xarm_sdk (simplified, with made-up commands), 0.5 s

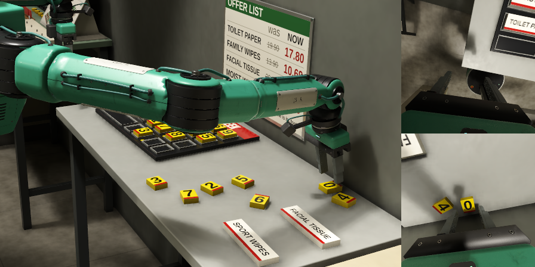R 612 -675 46, 20 -6 -98, 34 94 1, 50. L 489 220 152, -1 0 -100, -27 -96 1, 80. Base. Camera -607 -1459 695, 66 66 -37, 71 -70 2
right.set_servo_cartesian([612.0, -674.9, 46.4, 179.5, 12.2, 160.3])
right.set_gripper_position(385)
left.set_servo_cartesian([489.0, 219.9, 152.3, 179.7, 0.2, -15.4])
left.set_gripper_position(617)
base.move(0.0, 0.0, 0.0)

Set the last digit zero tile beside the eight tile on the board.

right.set_servo_cartesian([613.1, -673.7, 22.4, 179.5, 12.1, 160.8])
left.set_servo_cartesian([489.1, 220.0, 152.2, 179.6, 0.2, -15.4])
